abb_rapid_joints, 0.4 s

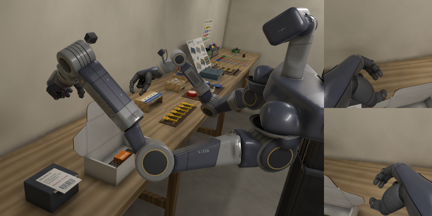R joints 45 64 -38 93 56 -86 51, 590 -220 1084, 18 59 -79, 95 -30 0, 30, tips 15 25 124, 24 69 125, 6 70 125, -10 40 66, -22 39 60. L joints 22 87 -22 50 63 -90 22, 667 164 1184, -6 -62 -79, -100 10 0, 30, tips 15 -24 124, 24 -69 125, 6 -69 125, -10 -40 66, -21 -39 60. Torso joints 539. Base. Camera 224 892 1495, 20 -90 -38, -96 -25 9
T_ROB_R: MoveAbsJ [44.8,63.8,-38.3,93.3,55.9,-85.6,50.8], vmax, fine, tool0;
T_ROB_R: g_MoveTo 29.8;
T_ROB_R: Set_thumb [15.0,24.7,124.0];
T_ROB_R: Set_index [23.8,69.3,125.3];
T_ROB_R: Set_middle [6.0,69.6,125.2];
T_ROB_R: Set_ring [-9.9,40.2,65.9];
T_ROB_R: Set_little [-21.6,39.2,59.8];
T_ROB_L: MoveAbsJ [21.8,87.0,-22.5,50.3,63.3,-90.1,22.1], vmax, fine, tool0;
T_ROB_L: g_MoveTo 30.0;
T_ROB_L: Set_thumb [15.2,-24.4,124.0];
T_ROB_L: Set_index [24.0,-69.5,125.0];
T_ROB_L: Set_middle [6.4,-69.3,125.4];
T_ROB_L: Set_ring [-9.9,-40.1,66.1];
T_ROB_L: Set_little [-21.0,-39.1,59.6];
Set_torso [538.6];
Set_base [0.0,0.0,0.0];

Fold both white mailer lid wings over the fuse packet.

T_ROB_R: MoveAbsJ [44.9,63.7,-38.2,93.2,56.0,-85.5,50.6], vmax, fine, tool0;
T_ROB_R: g_MoveTo 30.2;
T_ROB_R: Set_thumb [15.2,23.6,124.2];
T_ROB_R: Set_index [23.8,69.4,125.2];
T_ROB_R: Set_middle [5.9,69.8,125.2];
T_ROB_R: Set_ring [-10.6,40.2,65.8];
T_ROB_R: Set_little [-21.4,39.2,60.0];
T_ROB_L: MoveAbsJ [21.6,87.0,-22.6,50.2,63.2,-90.0,22.2], vmax, fine, tool0;
T_ROB_L: g_MoveTo 30.1;
T_ROB_L: Set_thumb [15.3,-24.2,124.0];
T_ROB_L: Set_middle [6.4,-69.8,125.1];
T_ROB_L: Set_ring [-9.9,-40.2,66.1];
T_ROB_L: Set_little [-20.6,-39.0,59.6];
Set_base [-5.4,23.2,0.5];
